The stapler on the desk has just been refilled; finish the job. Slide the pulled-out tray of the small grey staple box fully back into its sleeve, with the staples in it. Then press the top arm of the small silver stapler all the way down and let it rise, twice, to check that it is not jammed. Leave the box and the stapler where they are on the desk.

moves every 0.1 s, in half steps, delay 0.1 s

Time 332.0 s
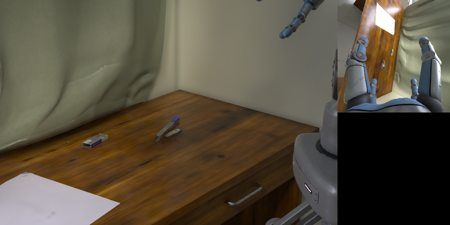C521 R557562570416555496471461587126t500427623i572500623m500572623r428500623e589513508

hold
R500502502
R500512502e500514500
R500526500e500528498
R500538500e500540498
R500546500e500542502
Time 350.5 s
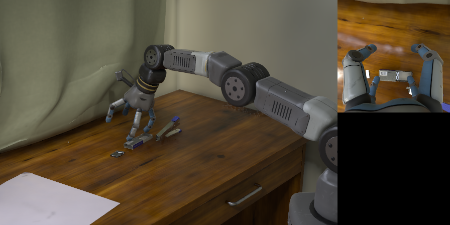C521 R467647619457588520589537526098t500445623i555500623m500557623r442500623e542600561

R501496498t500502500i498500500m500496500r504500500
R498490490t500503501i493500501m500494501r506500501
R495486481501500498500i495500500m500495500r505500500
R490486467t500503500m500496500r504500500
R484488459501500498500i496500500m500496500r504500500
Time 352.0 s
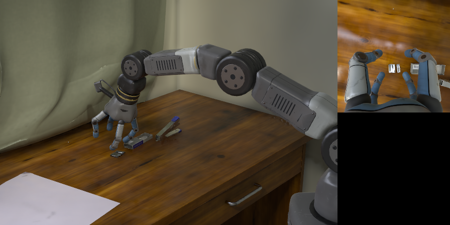C521 R458647596464591522592530526065t500460623i539500623m500539623r461500623e538589549

Rt500501500i499500500m500499500r501500500
Rt500504499i494500499m500494499r506500499
Rt500500501i502500500m500502500r498500500
R500502500502498500500
R499508502502496500500
R497516503500494500500
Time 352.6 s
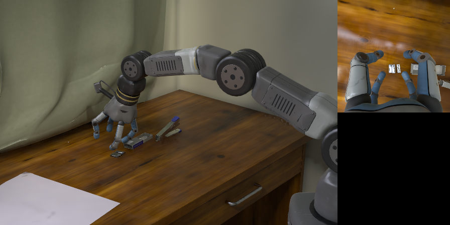C521 R458648596464591522591530528061t500462624i537500623m500537623r463500623e537589549

R497520505
R497518503500496500500
R498516500
R500512500
R500508502
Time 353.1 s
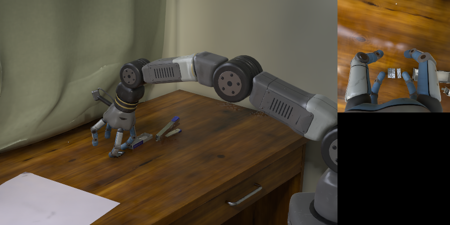C521 R457653596463591521591530531062t500462624i537500623m500538623r462500623e536593550

hold
R502498500
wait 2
Rt500503499i497500500m500497500r503500500
R503500497t500505499i495500500m500495500r505500500
R505500497t500505499
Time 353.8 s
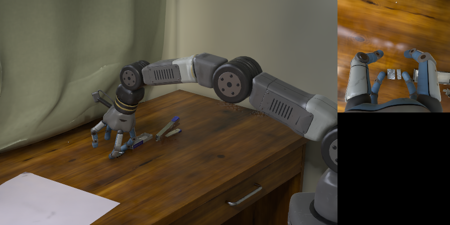C521 R457654597463591521591530531062t500462624i537500623m500537623r463500623e536594550

R505500497t500504499i495500499m500495499r505500499
Rt500504499i495500499m500495499r504500499
R503498497r504500499
R503498497t500503500i497500500m500497500r503500500
R505498497i498500500m500498500
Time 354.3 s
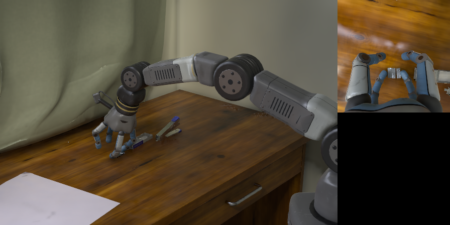C521 R457655596463591521591529531048t500469622i530500622m500530622r469500622e537592549

R505500497500498500500t500502501i497500501m500497501r502500501
R503500497t500503501m500497501r502500501
R503500497t500503501i497500501m500497501r503500501
Rt500504501i496500501m500496501r503500501
R504500499t500504500m500497500r504500500
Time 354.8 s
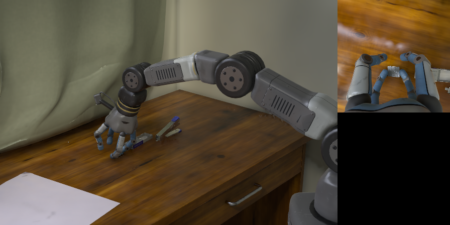C521 R458655595463591520590530531041t500473623i527500623m500527623r473500623e537590549

Rt500504499i495500499m500495499r504500499
R502494501t500504499i494500498m500493498r506500499
R505486503t500501500i499500500m500498500r503500500
R509478510500500502500t500499500
R515474517501502506500m500499500r503500500
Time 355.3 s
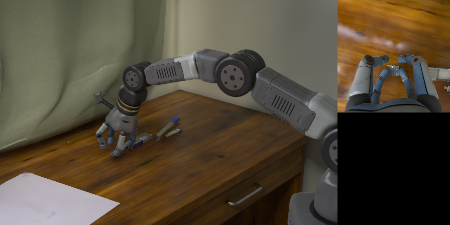C521 R459654595463591520590529531032t500478623i521500622m500524623r474500623e538589549

R522474530504504507500t500499500
R528474538507504511500i501500500r503500500
R531480544507504513500m500498499r503500499
R534484545507506513500m500497499
R534490545507506511500r503500499
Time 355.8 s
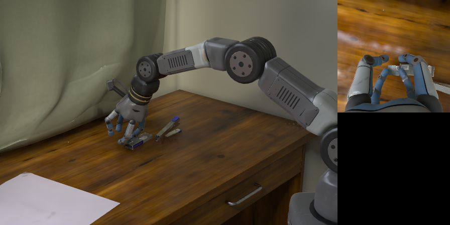C521 R464648604457587525589535530035t500477623i523500623m500525624r476500624e543582551

R534494545507506511500r503500499
R534498547507506513500r504500499
R534500545507504513500m500496499
R528504538506504509500
R522508530r504500498
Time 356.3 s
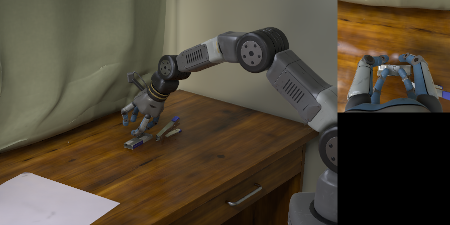C521 R473647617449579533586543528035t500477623i523500623m500525624r476500624e550578554

R515510519500500502500m500495498
R508508508500500502500
R505504503
Rm500495498r505500498
Rm500495498
